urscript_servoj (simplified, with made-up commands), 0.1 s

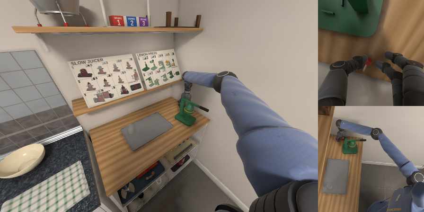R joints 92 35 -118 41 -72 22 63, 971 -586 894, -1 1 -100, 81 59 0, 32, tips 0 -20 177, 15 46 178, -15 22 179. Torso joints 757. Base. Camera 143 -34 1589, 78 -24 -58, -30 -96 0
servoj([1.6029, 0.6142, -2.0665, 0.7169, -1.2628, 0.3758, 1.0922])
rq_move(202)
set_thumb([0.000, -0.020, 0.177])
set_index([0.015, 0.046, 0.178])
set_middle([-0.015, 0.022, 0.179])
set_torso([0.757])
set_base([0.000, 0.000, 0.0000])

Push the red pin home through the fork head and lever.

servoj([1.6001, 0.6155, -2.0642, 0.7040, -1.2626, 0.3865, 1.0879])
rq_move(198)
set_thumb([0.000, -0.026, 0.177])
set_index([0.015, 0.037, 0.178])
set_middle([-0.015, 0.028, 0.178])
set_base([0.000, 0.000, 0.0001])
